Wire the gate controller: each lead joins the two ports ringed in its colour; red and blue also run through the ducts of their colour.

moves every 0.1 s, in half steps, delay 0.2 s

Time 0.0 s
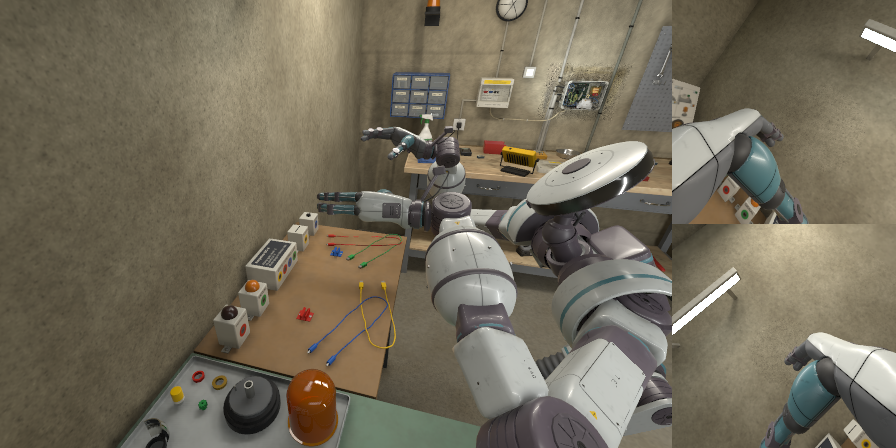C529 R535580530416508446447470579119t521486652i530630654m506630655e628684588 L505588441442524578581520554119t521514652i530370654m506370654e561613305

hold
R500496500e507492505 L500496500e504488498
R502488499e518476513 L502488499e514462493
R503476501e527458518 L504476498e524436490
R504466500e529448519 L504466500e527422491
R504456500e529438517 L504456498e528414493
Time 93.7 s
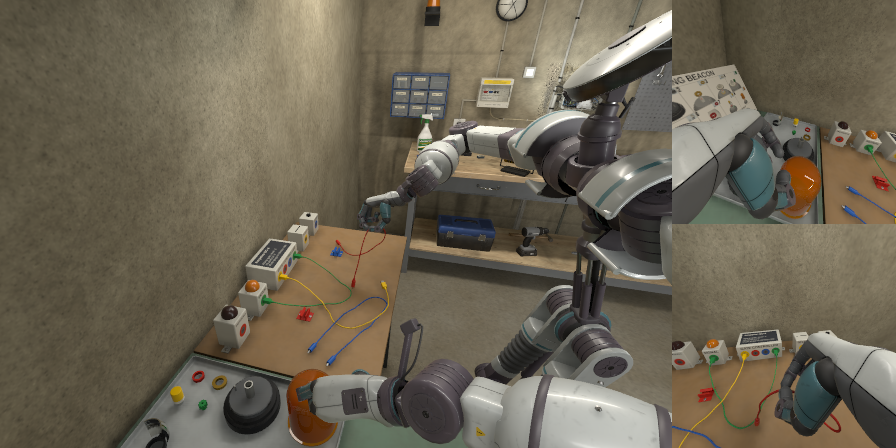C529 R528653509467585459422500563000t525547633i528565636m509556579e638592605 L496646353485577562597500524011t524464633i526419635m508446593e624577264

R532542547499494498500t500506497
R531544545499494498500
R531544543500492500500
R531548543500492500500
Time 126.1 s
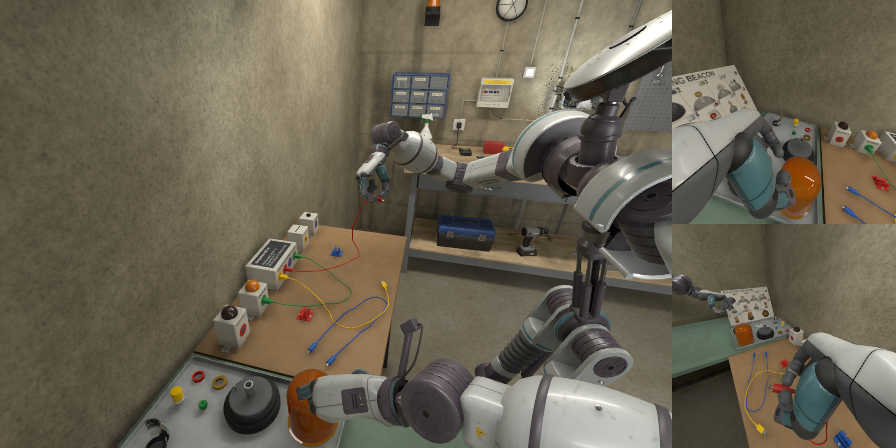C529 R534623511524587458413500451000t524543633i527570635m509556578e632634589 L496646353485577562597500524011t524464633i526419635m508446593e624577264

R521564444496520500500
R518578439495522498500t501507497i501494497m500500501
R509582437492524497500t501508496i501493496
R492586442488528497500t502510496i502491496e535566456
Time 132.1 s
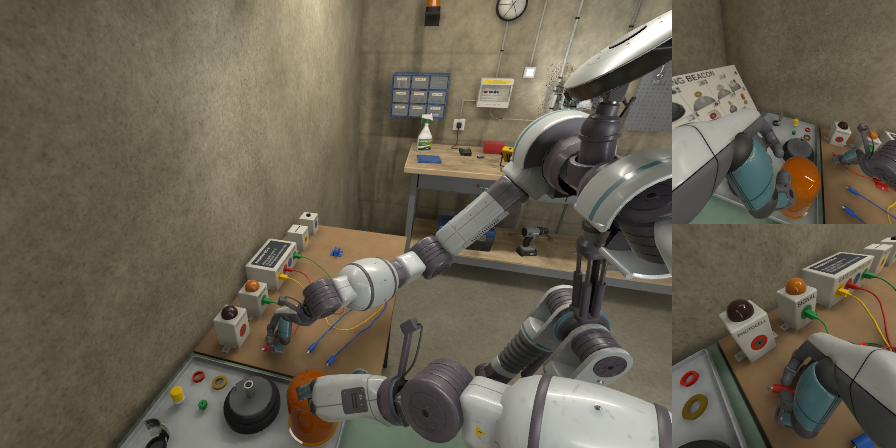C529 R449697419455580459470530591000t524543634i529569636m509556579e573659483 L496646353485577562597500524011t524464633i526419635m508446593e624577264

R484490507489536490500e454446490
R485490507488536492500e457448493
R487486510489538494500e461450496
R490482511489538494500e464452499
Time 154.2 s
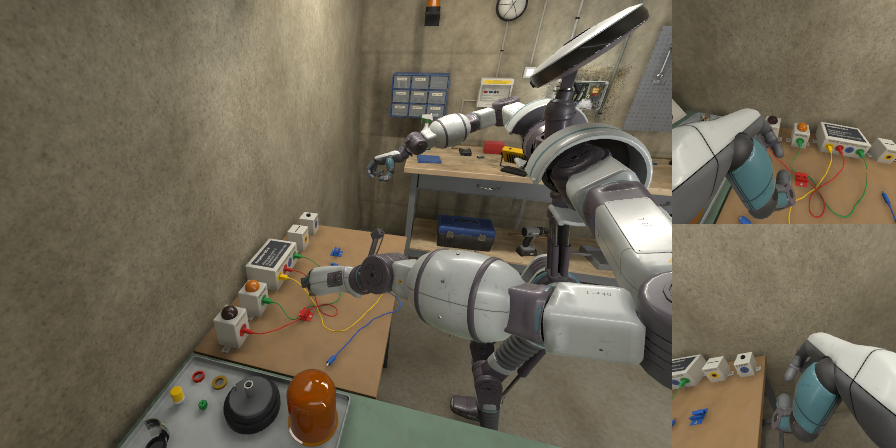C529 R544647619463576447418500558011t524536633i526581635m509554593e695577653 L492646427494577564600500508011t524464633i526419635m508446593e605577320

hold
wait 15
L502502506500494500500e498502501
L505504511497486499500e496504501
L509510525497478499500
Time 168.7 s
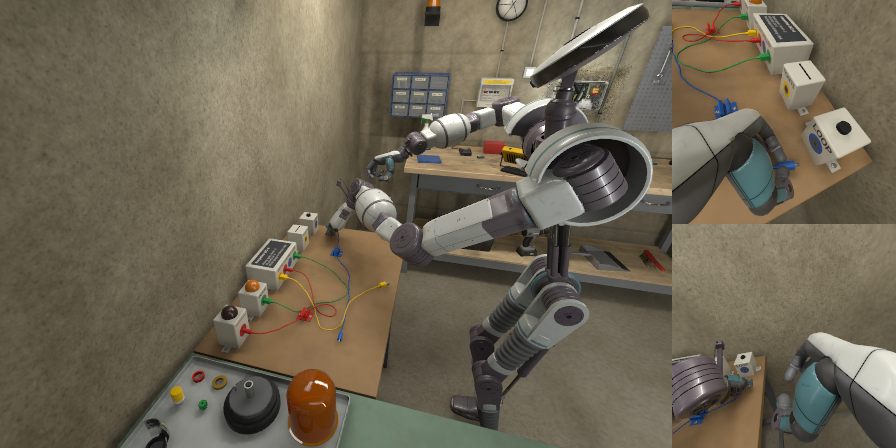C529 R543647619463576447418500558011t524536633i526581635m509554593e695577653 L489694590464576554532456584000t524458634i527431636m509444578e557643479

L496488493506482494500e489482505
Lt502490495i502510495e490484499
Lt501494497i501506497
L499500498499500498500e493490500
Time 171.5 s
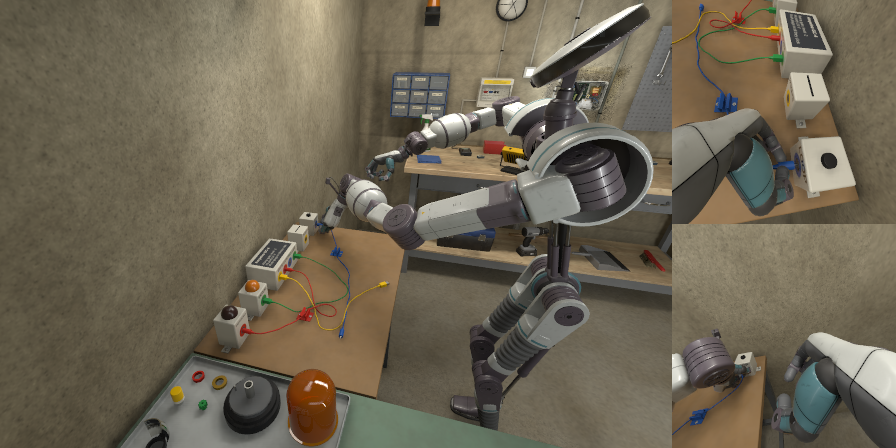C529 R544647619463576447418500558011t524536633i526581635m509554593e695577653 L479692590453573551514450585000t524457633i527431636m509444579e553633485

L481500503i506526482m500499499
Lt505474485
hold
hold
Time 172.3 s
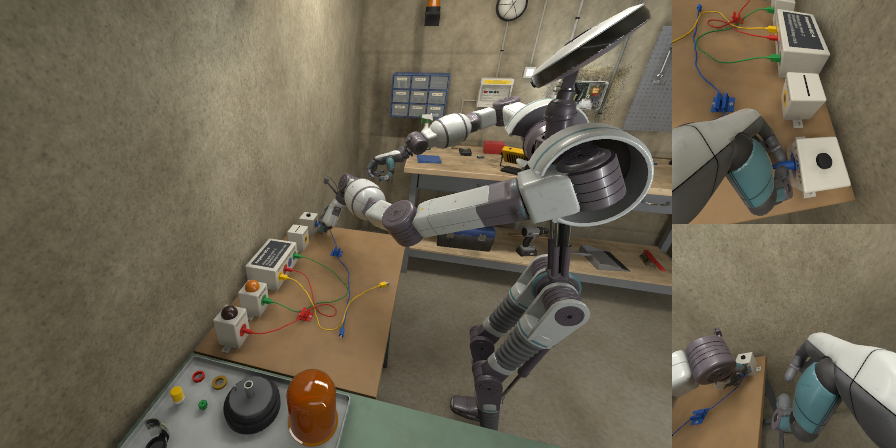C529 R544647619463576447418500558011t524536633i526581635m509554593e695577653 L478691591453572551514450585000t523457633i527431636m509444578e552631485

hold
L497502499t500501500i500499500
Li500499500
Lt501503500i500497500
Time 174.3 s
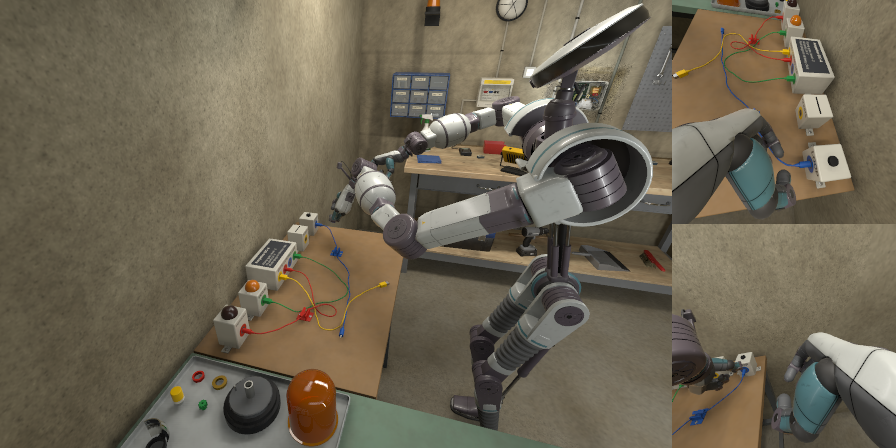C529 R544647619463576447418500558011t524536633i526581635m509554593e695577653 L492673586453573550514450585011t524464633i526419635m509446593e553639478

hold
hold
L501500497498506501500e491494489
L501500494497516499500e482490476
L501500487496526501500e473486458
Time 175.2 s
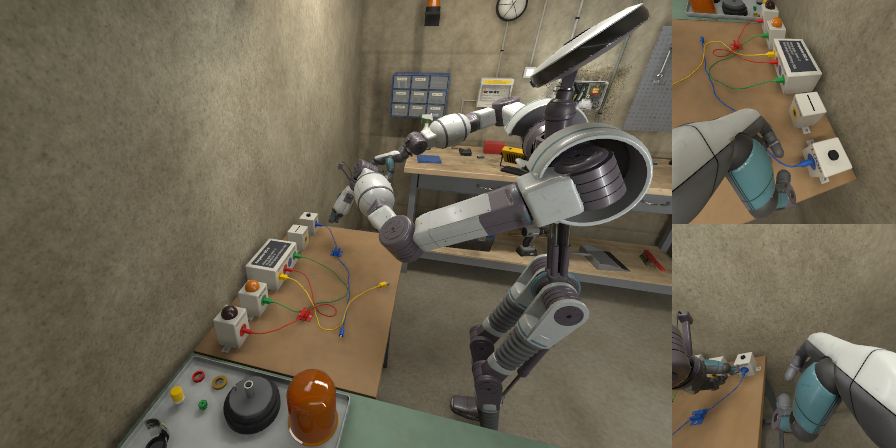C529 R543647619463576447418500558011t524536633i526581635m509554593e695577653 L493673584464575556534454582011t524464633i526419635m509446593e548637468

L508502454493538504500e477500417
L511502447493538504500
L512504442495540503500
L514504438495540503500
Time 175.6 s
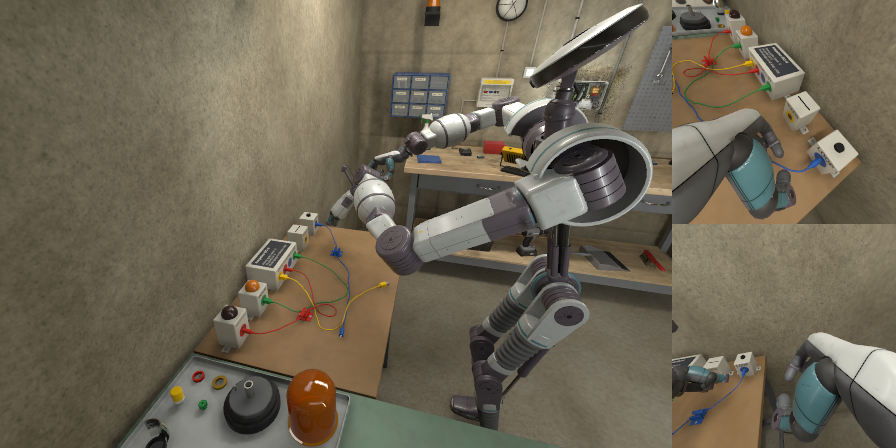C529 R543647619463576447418500558011t524536633i526581635m509554593e695577653 L496674573479577560559461571011t524464633i526419635m509446593e544638452

L514506434494540506500e487492396
L516504430494540506500e490486394
L518506426496540505500e495486391
L519506423496540505500e501486387
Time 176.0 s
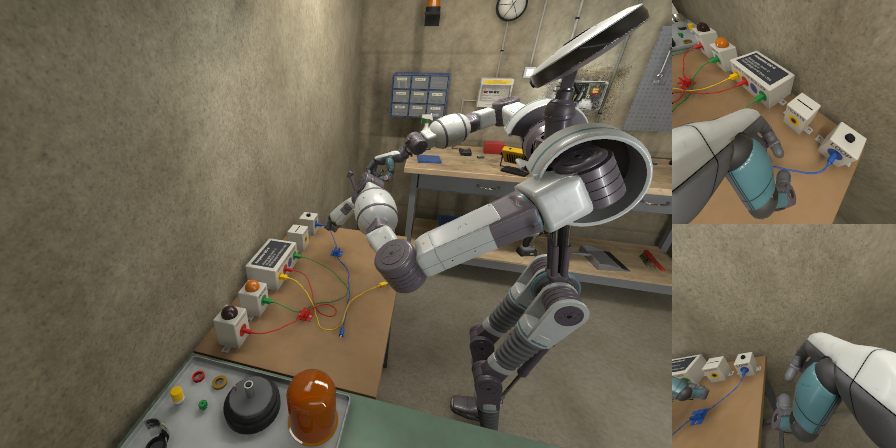C529 R544647619463576447418500558011t524536633i526581635m509554593e695577653 L499675562491579561576466555011t524464633i526419635m509446593e542636431

L520508420497540507500e505482387
L519508419497540507500e509478386
L520508418497538507500e515474388
L522510416499538506500e520474389
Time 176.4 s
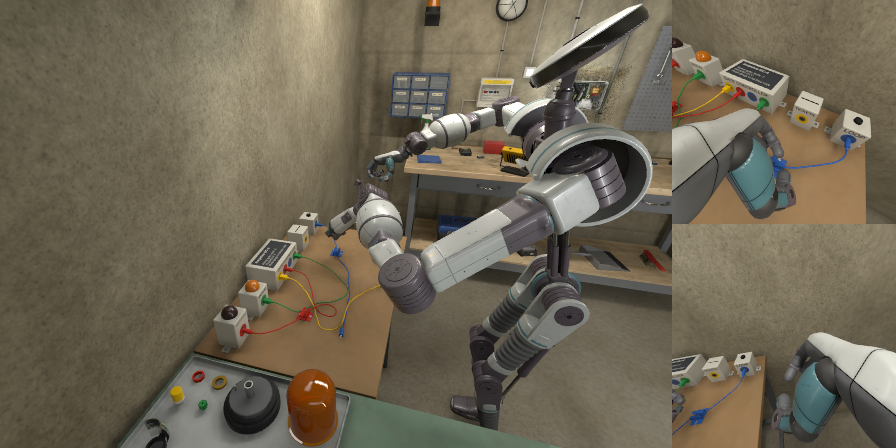C529 R543647619463576447418500558011t524536633i526581635m509554593e695577653 L504676546504581559590472533011t524464633i526419635m509446593e542633409

L523510418499540506500e526470390
L520512418500540507500e528466393
L520512418500540507500
L521514419502540506500
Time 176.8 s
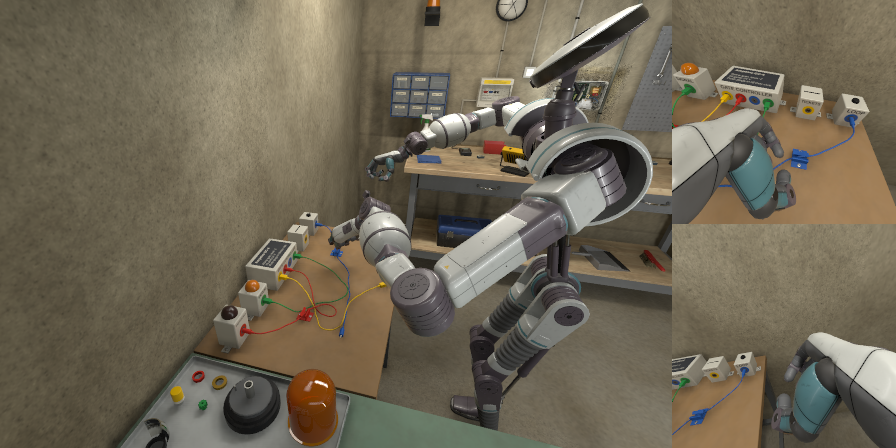C529 R544647619463576447418500558011t524536633i526581635m509554593e695577653 L509678529515582555597477507011t524464633i526419635m509446593e547627387

L522514424502540506500
L520516425502538506500
L520516428502538506500e530454428
L519518430503540508500e527450435
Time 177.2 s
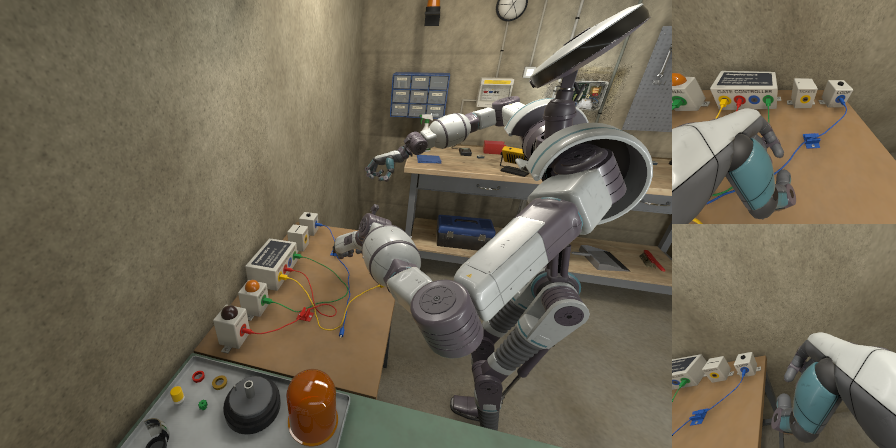C529 R544647619463576447418500558011t524536633i526581635m509554593e695577653 L514681513525583549596483480011t524464633i526419635m509446593e554620368

L518518436504540507500
L518520440503540505500
L517520446503540505500
L514520452504540507500
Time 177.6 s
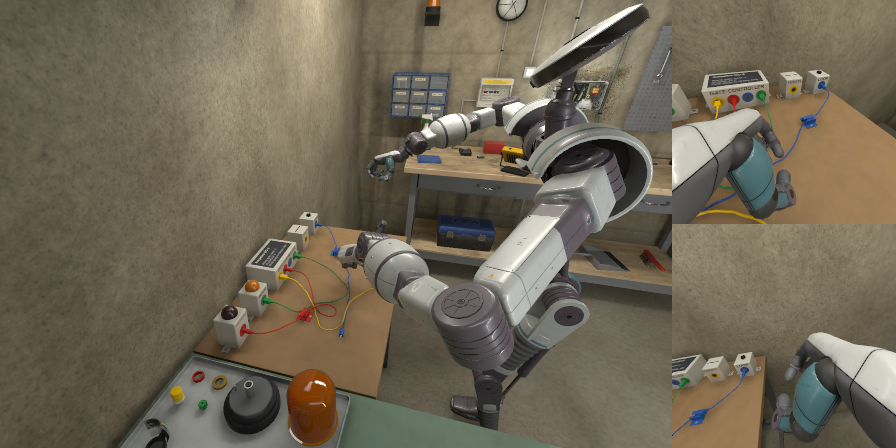C529 R544647619463576447418500558011t524536633i526581635m509554593e695577653 L519685499533584542588488454011t524464633i526419635m509446593e559611357

L514524460506538506500
L513524468506538506500
L511524473505538504500
L510524482505538504500
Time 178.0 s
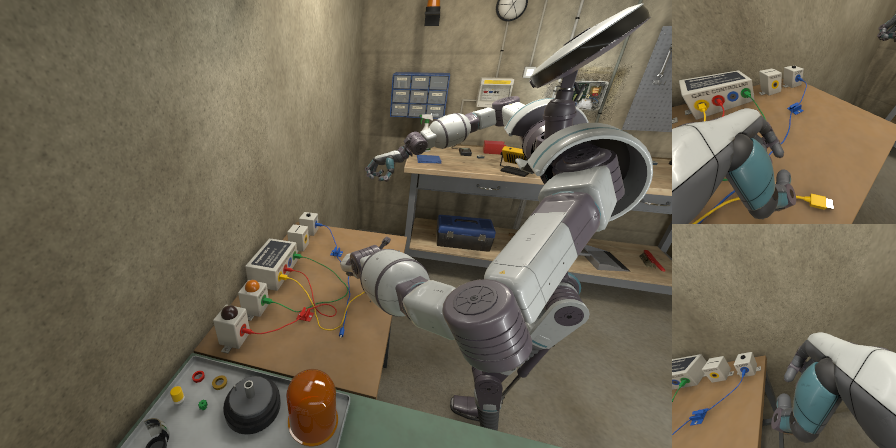C529 R544647619463576447418500558011t524536633i526581635m509554593e695577653 L523689490540585535572495431011t524464633i526419635m509446593e561606353

L511526488505536504500
L507520493505530504500
L505512497504520502500
L503506501503510501500
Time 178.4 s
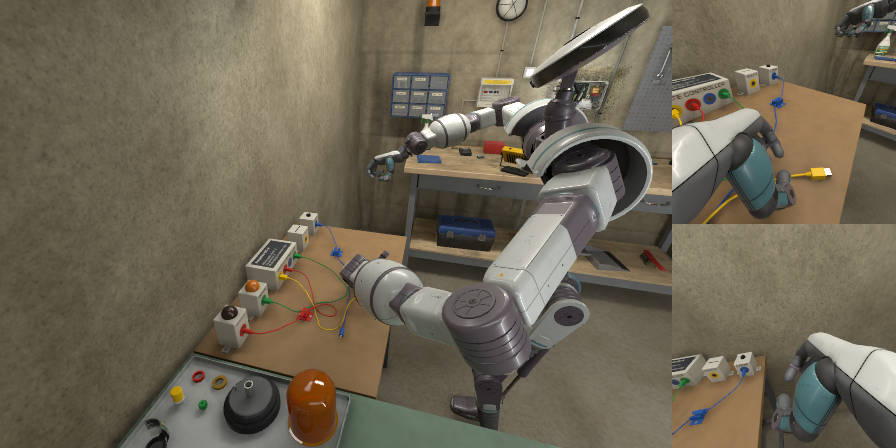C529 R543647619463576447418501558011t524536633i526581635m509554593e695577653 L525694487545585528554499416011t524464633i526419635m509446593e561609354

L502504499500504500500
L500500500500502500500
hold
hold
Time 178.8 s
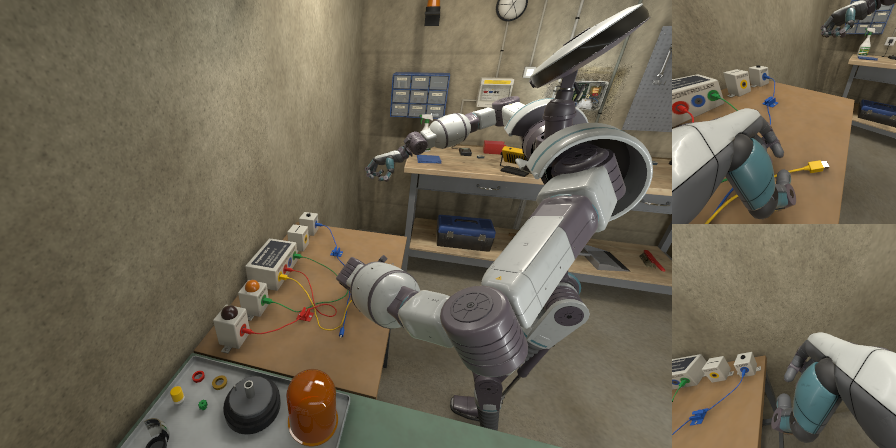C529 R544647619463576447418500558011t524536633i526581635m509554593e695577653 L525695487546585526549500413011t524464633i526419635m509446593e561611355

hold
L514504507e497494502
L533508517
L548510526
L552514528
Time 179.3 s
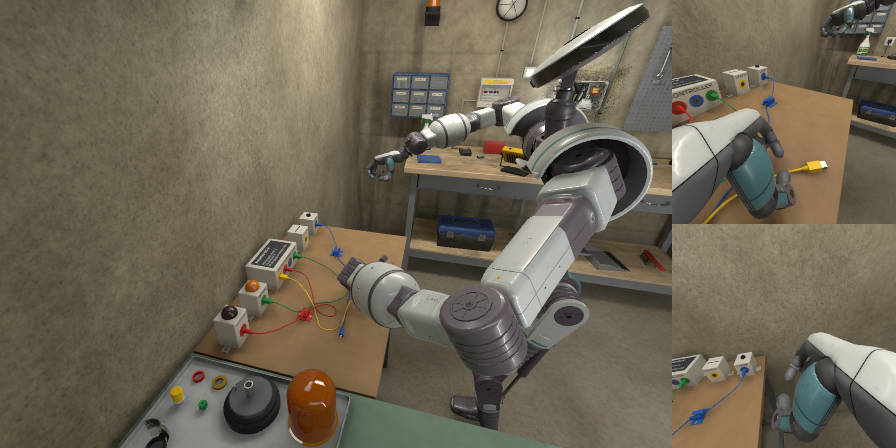C529 R543647619463576447418500558011t524536633i526581635m509554593e695577653 L528695488546585526549500413011t524464633i526419635m509446593e561610355

L547516524
L534518519
L518522510
L508524505
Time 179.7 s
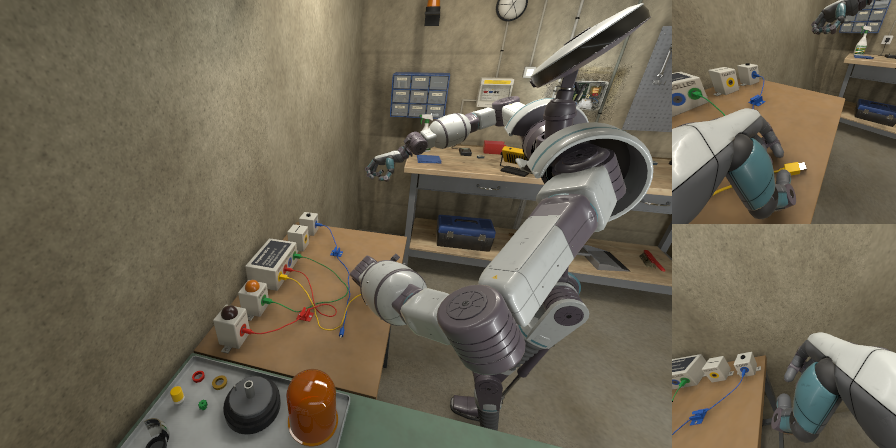C529 R544647619463576447418500558011t524536633i526581635m509554593e695577653 L537699493546585526549500413011t524464633i526419635m509446593e561612356

L502518499
hold
hold
hold
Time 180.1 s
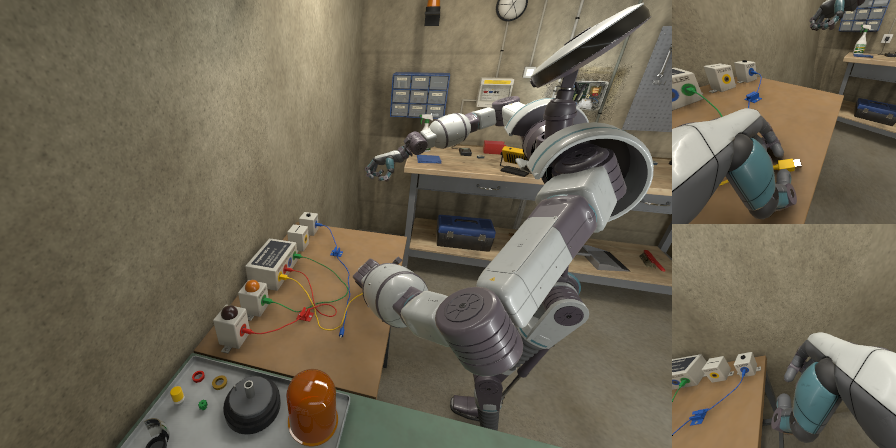C529 R544647619463576447418500558011t524536633i526581635m509554593e695577653 L538701494546585526549500413011t525464633i526419635m509446593e561614357

Lt499499501i500502500
Lt499496501i500505500
hold
Li500505500
Li501505500
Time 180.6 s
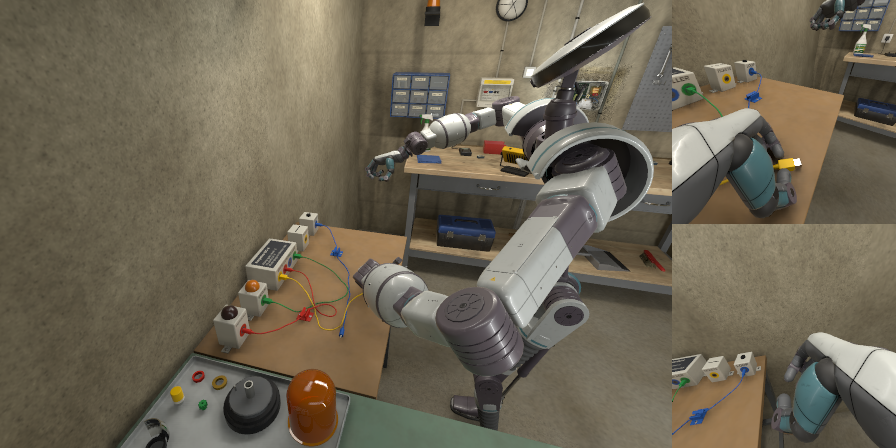C529 R544647619463576447418500558011t524536633i526581635m509554593e695577653 L538701494546585526549500413007t525462633i526423635m509446593e561614357

hold
Lt499497500i501505500
Lt499498499i500502499m500500499
Lt499492496i501508495m500500497
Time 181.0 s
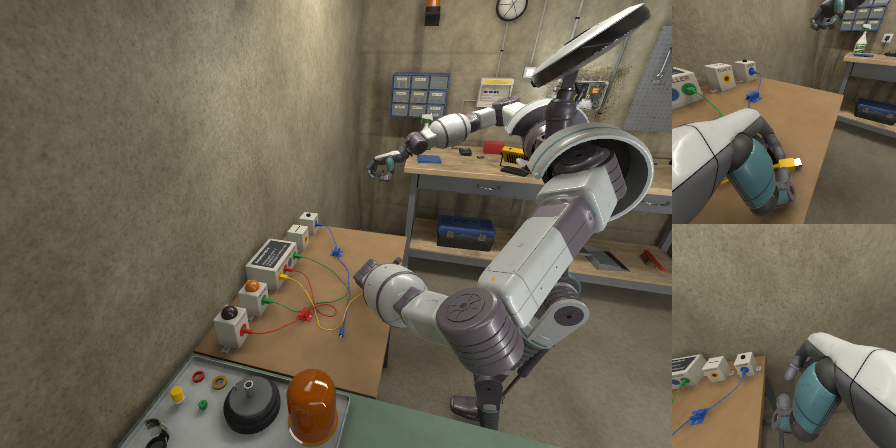C529 R544647619463576447418500558011t524536633i526581635m509554593e695577653 L538701494546585526549500413004t526461633i527427635m509446593e561613357

Lt500485493i502513492m500501496
Lt501484493i503514492m500500496
Lt501483493i503516492m500500496
L500502500m500500496
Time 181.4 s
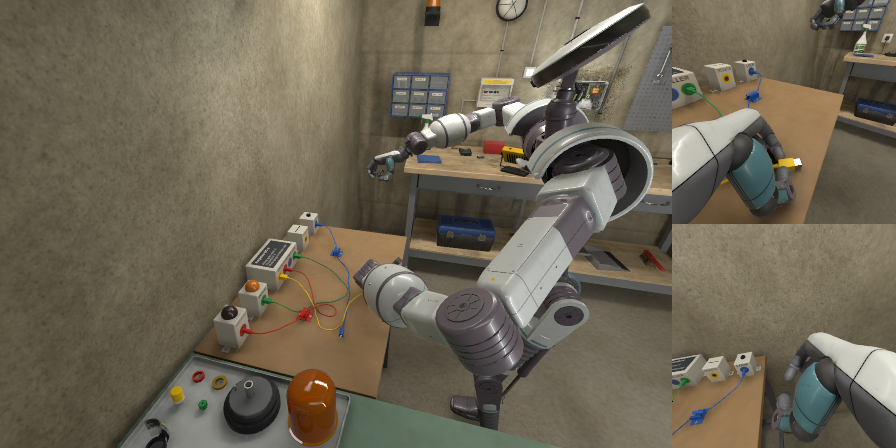C529 R544647619463576447418500558011t524536633i526581635m509554593e695577653 L538702494546585526549500413002t526460632i527428634m509446589e561614357

L499490503500498500500m500500496
L496474505500496500500m500500496
L487458513500486500500t501485493i503515491m500500496e491472497
L481454522500476500500t501489496i502511494m500500496
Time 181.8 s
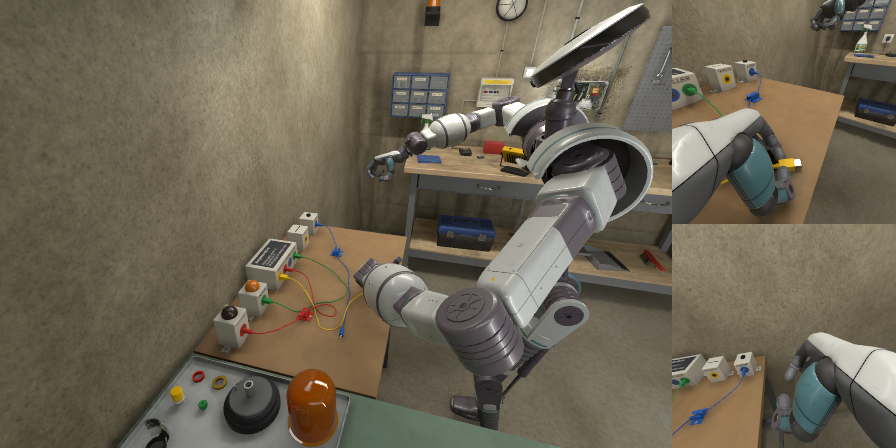C529 R543647619463576447418500558011t524536633i526581635m509554593e695577653 L538699494545585527551500414002t525459633i527428635m509446584e561613357

L479460526500468500500t501492497i502508496m500500496
L481470526500464500500t501490496i502510495m500499497
L480476528500460500500t501489495i502512493m500498498
L479478530500460500500t501487494i502513492
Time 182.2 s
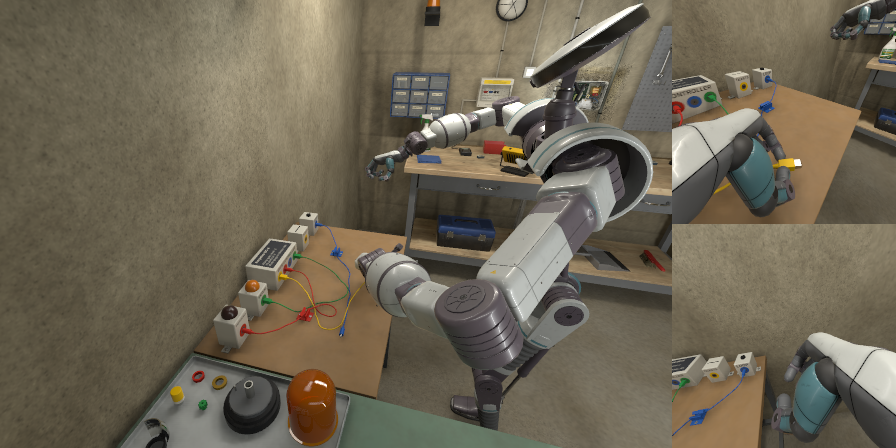C529 R544647619463576447418500558011t524536633i526581635m509554593e695577653 L534691499539585535567500426002t525459633i527428636m509446579e559609356

L476480532500460500500t501485493i503515491
L475484535500458500500t502483492i504516490
L474488536500458500500
L474488536499458503500i502517490
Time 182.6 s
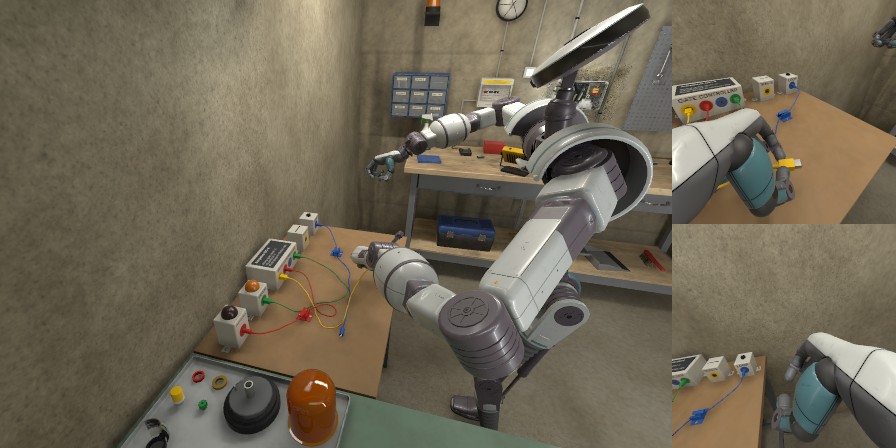C529 R544647619463576447418500558011t524536633i526581635m509554593e695577653 L529687506529585545585499447002t525459633i528428636m509444578e562618358

L470488539499458503500
L471492540500458500500
L471496543500458500500e493560559
L471498543498458501500e489558567
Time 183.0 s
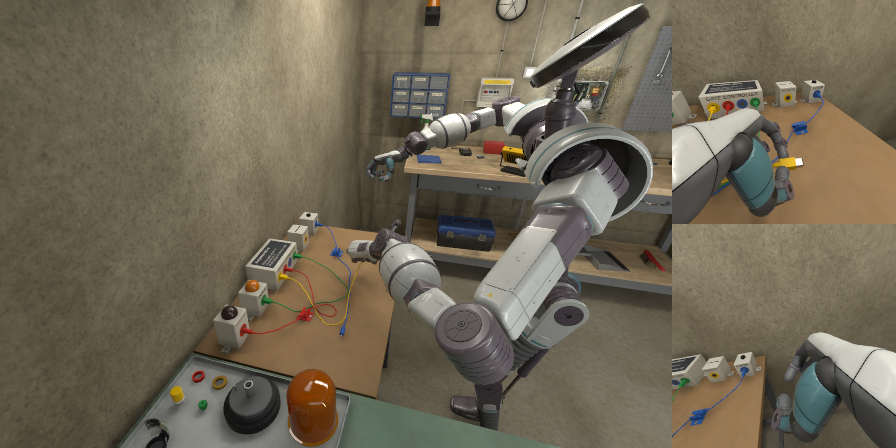C529 R544647619463576447418500558011t524536633i526581635m509554593e695577653 L522684514514584552596500474001t524458633i532429635m509444578e563631365

L469498544498460501500e489556574
L469500544498460501500t504484493e489556581
L467502545498458501500e489554589
L469506544498458501500
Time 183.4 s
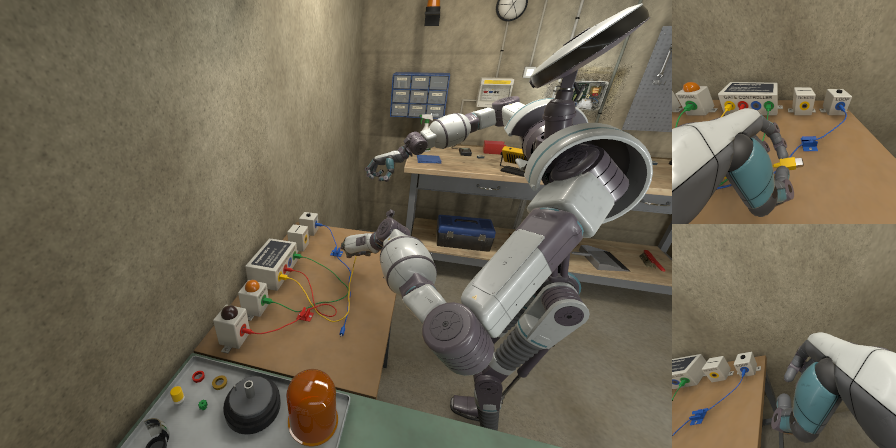C529 R543647619463576447418500558011t524536633i526581635m509554593e695577653 L515683523499584554600500502001t524458633i532429635m509444578e561642379

L467506545498458501500
L467506545497460499500
L469508544497460499500t504484492e491534604
L466508543497458499500e492528605
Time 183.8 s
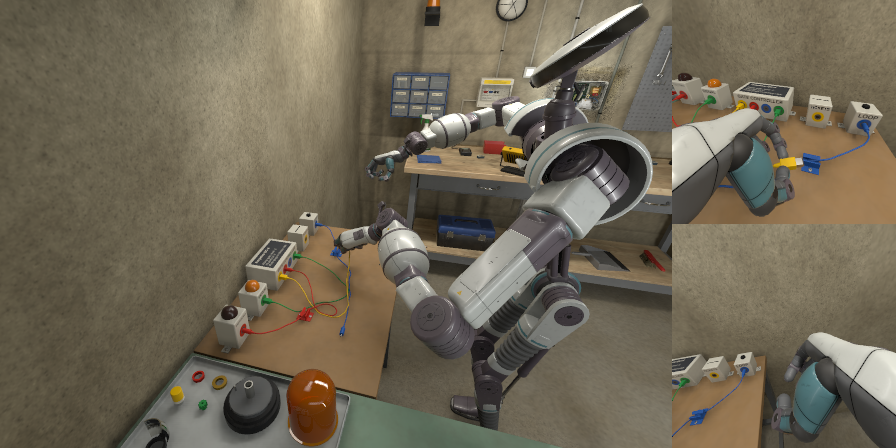C529 R544647619463576447418500558011t524536633i526581635m509554593e695577653 L506684533483584551594499533001t525458633i532429635m509444578e560651398

L466510543497458499500e493526607
L467512541497458499500e497524609
L467512541497460502500e501518607
L466510539498460501500t505484492e502512606
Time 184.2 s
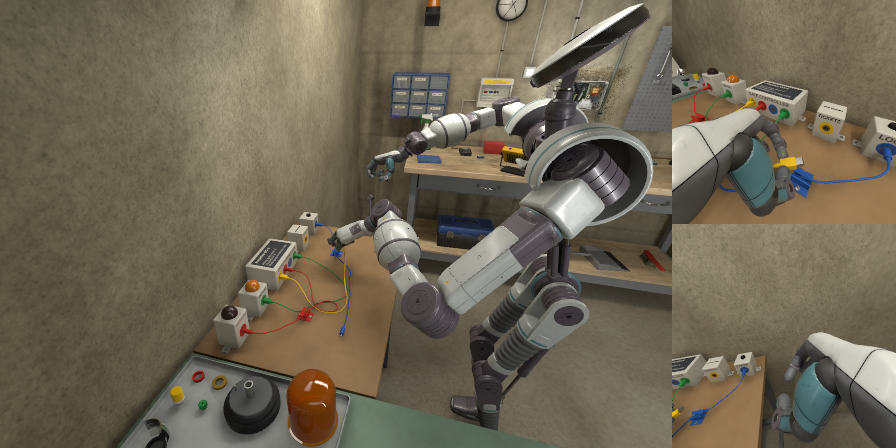C529 R544647619463576447418501558011t524536633i526581635m509554593e695577653 L500685540471584545583499556001t525458633i532429635m509444578e558657418

L466512536497458499500e502506606
L468516535497458499500
L467512534497460499500
L468514531497460499500
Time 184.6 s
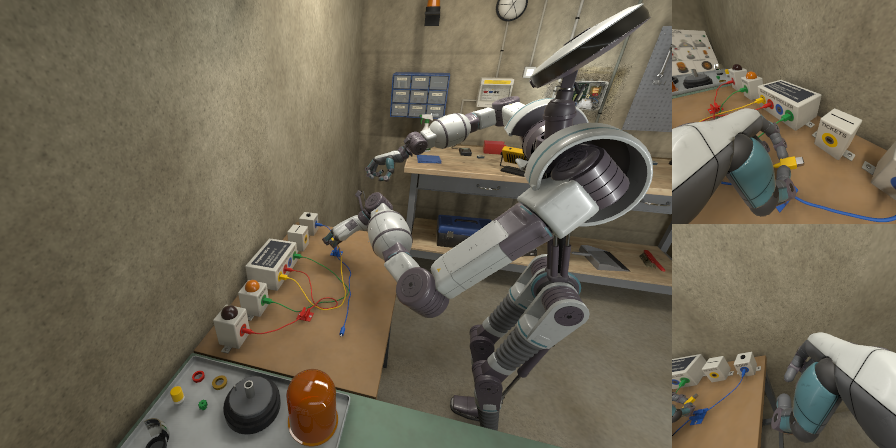C529 R544647619463576447418500558011t524536633i526581635m509554593e695577653 L492687547459584535564500577002t526458633i532429635m509444578e559658439

L467514526497458499500
L468514524500458500500e507480598
L471514521500460500500e504474590
L473514517499464498500e498466580
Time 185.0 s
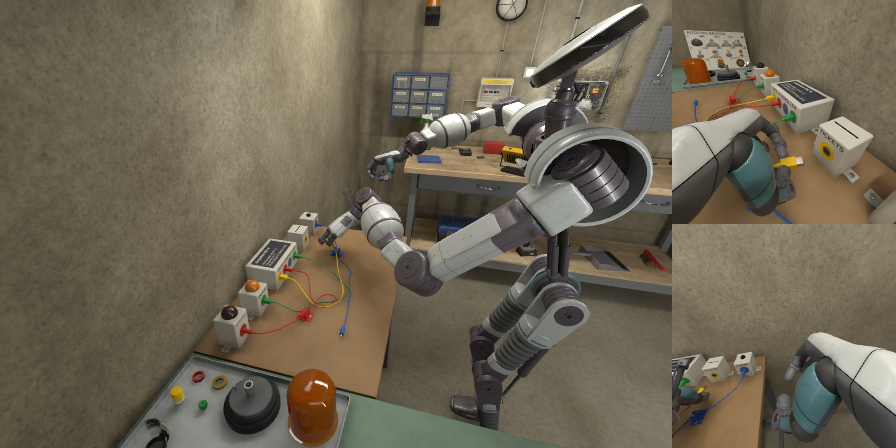C529 R544647619463576447418500558011t524536633i526581635m509554593e695577653 L485689552451585521540500592002t526458633i532429635m509444578e561656459

L480512513499472498500t505484492i499517489e493466562
L484506508498480501500e490470543
Li500516490e490478521
L498502501499496498500t503486494i502511494
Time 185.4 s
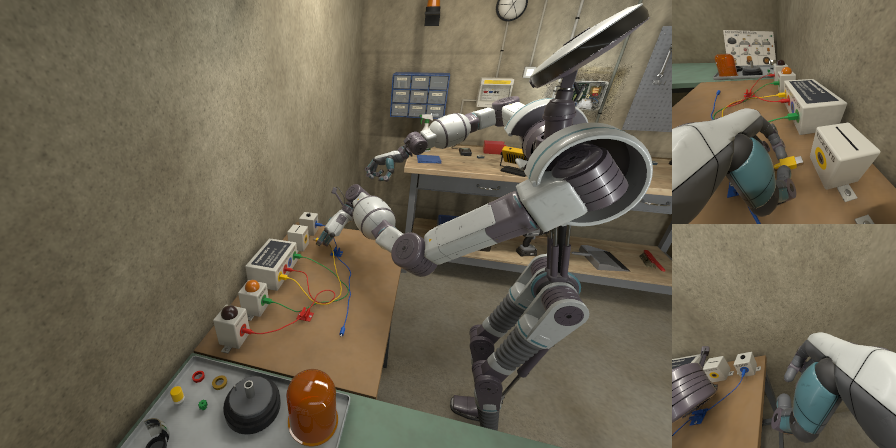C529 R543647619463576447418500558011t524536633i526581635m509554593e695577653 L480692554448585511520500598003t528459633i527429635m509444578e560650472

Lt501491496i501508496m500499499
Lt500493497i498507496m500500499
Li500507497
Lm500500501
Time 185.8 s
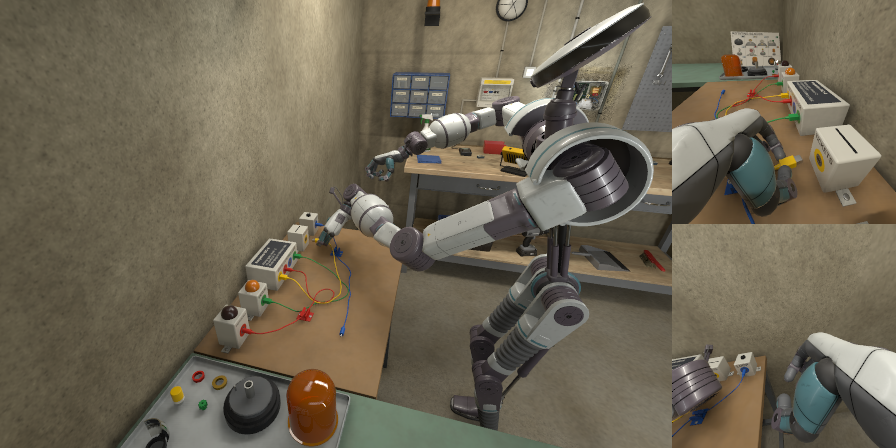C529 R544647619463576447418500558011t524536633i526581635m509554593e695577653 L480692554448585509518500598003t528459633i527428635m509444577e559648474

Le492496495
L496500501502504499500
L488500500501508497500e484488487
L482500502501512494500e483486485
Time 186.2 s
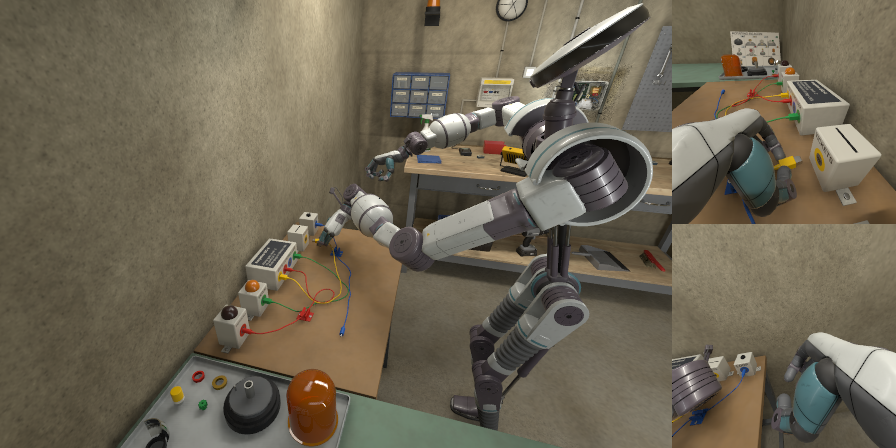C529 R544647619463576447418501558011t524536633i526581635m509554593e695577653 L480692554448585510519500598003t527459633i527428635m509444578e558648473

L479500504501514494500t501492497
L482504505501514494500t501493497
L486500504502510496500
L492498503502506499500
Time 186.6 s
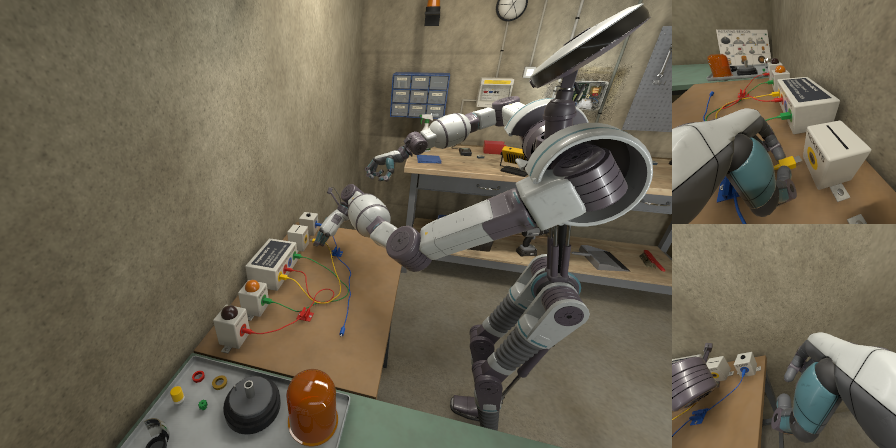C529 R544647619463576447418501558011t524536633i526581635m509554593e695577653 L476692555452587515528499596003t527459633i527428635m509444578e555646470

hold
hold
L500500500
hold
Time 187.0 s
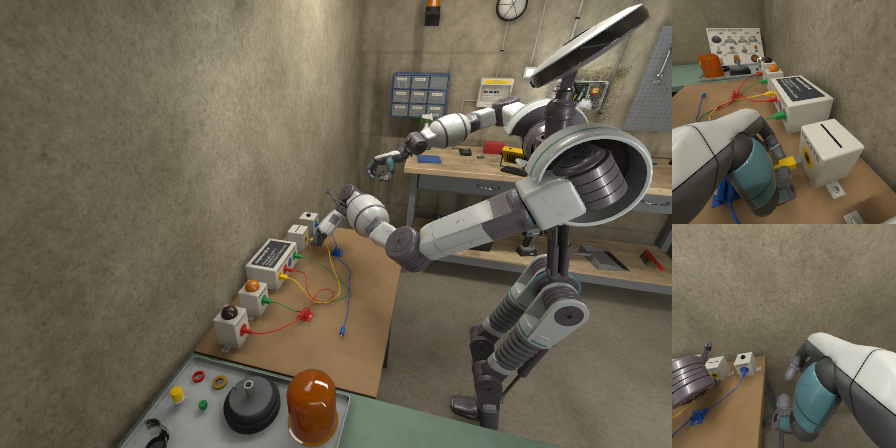C529 R544647619463576447418500558011t524536633i526581635m509554593e695577653 L475692556453587517530498595003t527459633i527428635m509444578e555646469

hold
L498500501501502502500
L498498501502504506500
L498498501501504509500
L498498501501504509500
L497500499
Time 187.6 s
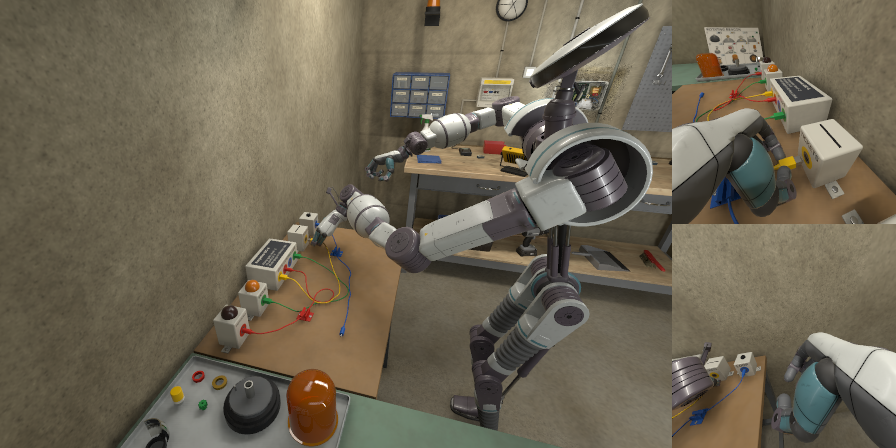C529 R544647619463576447418500558011t524536633i526581635m509554593e695577653 L475692556451585518532498595003t527459633i527428635m509444578e555646468

hold
hold
hold
L496500501
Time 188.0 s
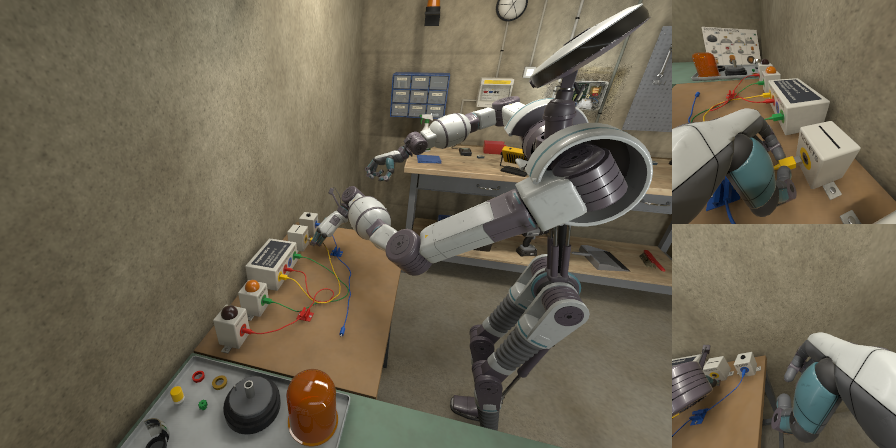C529 R544647619463576447418500558011t524536633i526581635m509554593e695577653 L474692556449584519533499594003t527459633i527428635m509444578e555647467

L491500504501500497500
L486498504
L488498503
L489500502
L491500504
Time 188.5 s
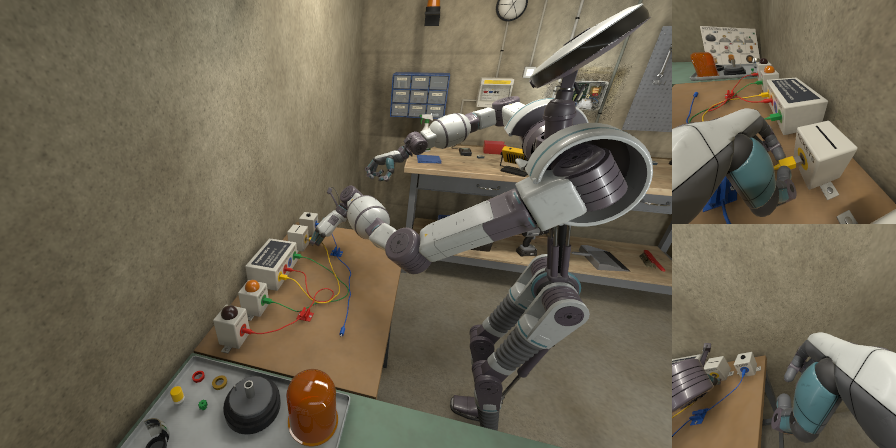C529 R544647619463576447418500558011t524536633i526581635m509554593e695577653 L472692556450584519533498594003t527459633i527428635m509444578e554645468

L492500503t501492497i502508496
Lt501490496i502510495
Lt501488495i502511494
Lt502487494i502513493
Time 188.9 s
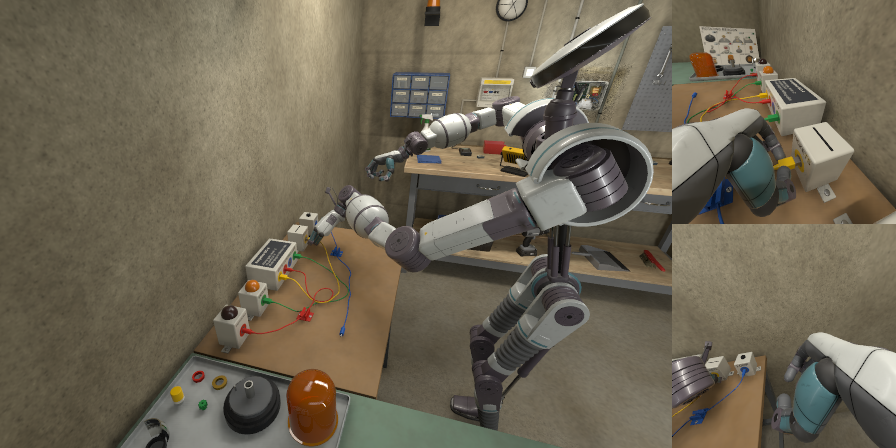C529 R544647619463576447418500558011t524536633i526581635m509554593e695577653 L471691557450584519533498594003t526459633i527428635m509444578e554645469

Lt503482492i504517490m500501501
L488502503t504476487i505523485
L482500505t504475487
L477498508t504474486i506525484e489478512
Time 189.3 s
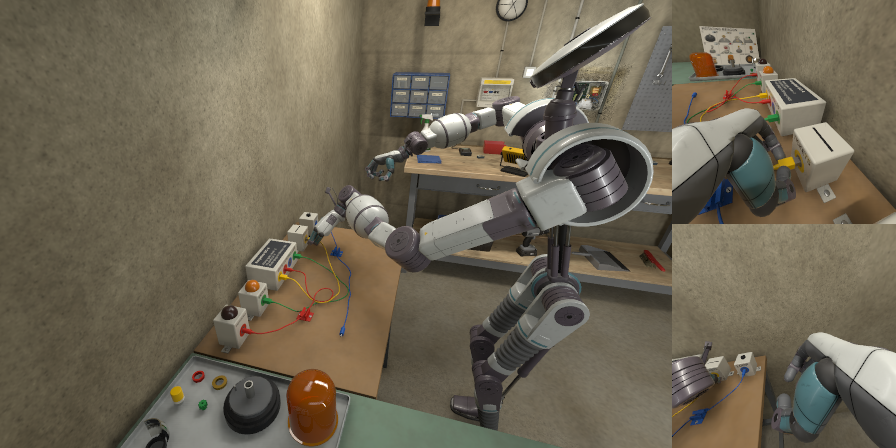C529 R544647619463576447418500558011t524536633i526581635m509554593e695577653 L471691557450584519533498594003t526459633i527428635m509444579e554645469

L477500508m500500499e486474512
L478500507t503474486e488478510
hold
hold
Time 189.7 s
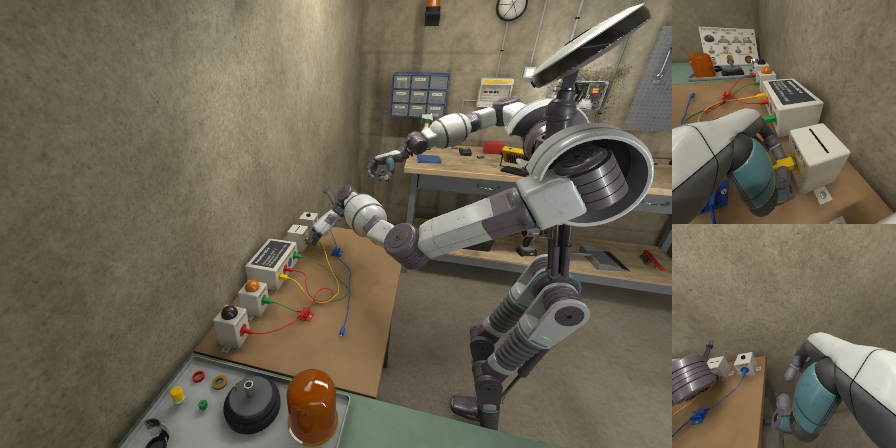C529 R544647619463576447418500558011t524536633i526581635m509554593e695577653 L468691557449584519533499594002t524459633i527428636m509444579e552642471

hold
L493500504
L498500504t503480490i504520488
Lt501493497i501507497
Lt500501500i500500499
